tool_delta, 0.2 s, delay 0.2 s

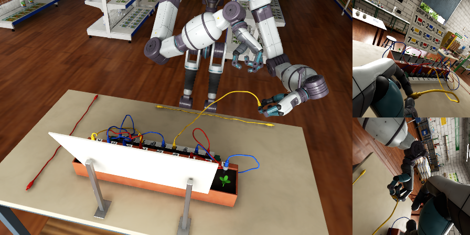R 312 550 937, -29 77 -57, 89 0 -45, 12, tips 24 35 133, 26 81 135, 9 54 93. L 396 692 860, -78 52 34, 37 -5 93, 0, tips 24 -45 132, 28 -70 135, 9 -55 79. Base. Camera 861, 3 66 75, 100 -4 0

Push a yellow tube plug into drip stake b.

R504524514500500500499t500500500i500500500m500500500 L547504515495536504500t502489495i501512494m500500500 B500500500
